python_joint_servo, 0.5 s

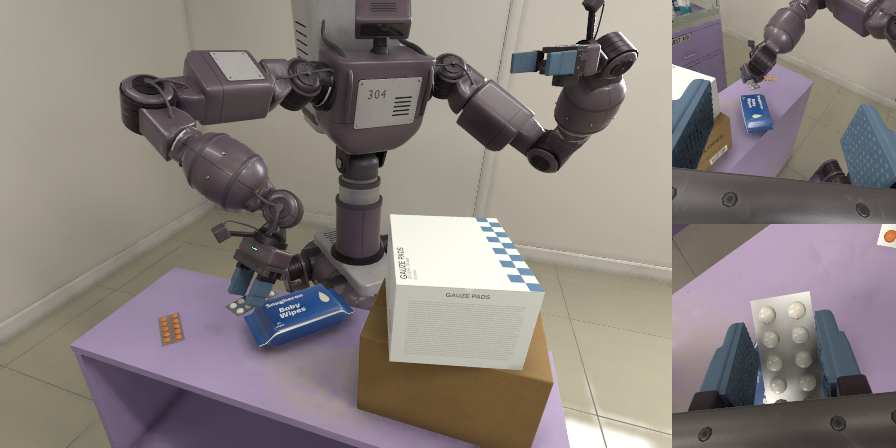R joints 46 88 -64 118 42 -80 -55, 504 -499 121, 22 -54 -81, -93 -37 0, 43. L joints 57 36 -5 109 -58 74 -36, 544 93 510, -23 -97 -7, -97 23 -5, 94. Torso joints 215. Camera 1112 -604 559, -81 39 -44, 43 90 0
right.servo_j([0.802, 1.537, -1.121, 2.058, 0.732, -1.393, -0.965])
right.gripper.move(0.043)
left.servo_j([0.995, 0.634, -0.084, 1.896, -1.008, 1.284, -0.632])
left.gripper.move(0.094)
torso.move(0.215)

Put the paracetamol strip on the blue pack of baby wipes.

right.servo_j([0.859, 1.299, -1.090, 2.060, 0.827, -1.763, -0.633])
right.gripper.move(0.041)
